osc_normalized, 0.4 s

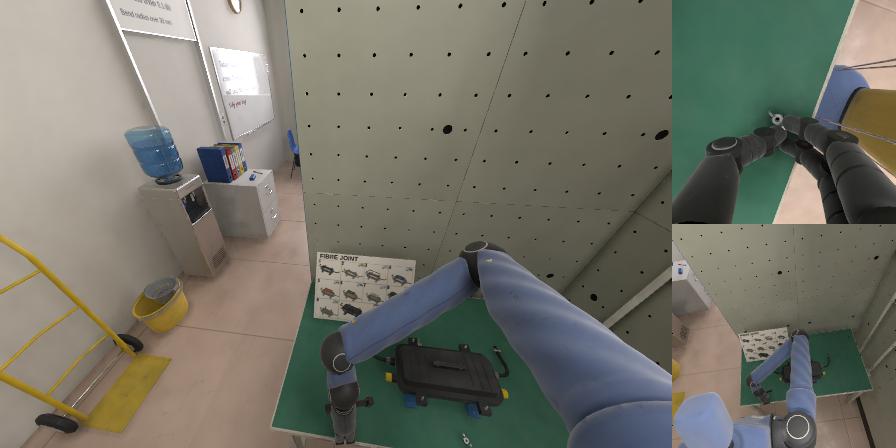R 362 22 21, 0 -1 -100, -97 -23 0, 0, tips 0 -8 175, 15 7 177, -15 4 176. Base. Camera 144 9 928, 81 12 -57, 14 -99 0

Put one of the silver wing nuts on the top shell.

[0.010, -0.031, 0.144, -0.011, 0.000, 0.028, 1.00, 0.000, 0.000, 0.000, 0.000, 0.000, 0.000, 0.000, 0.000, 0.000, 0.000, 0.000, 0.000]
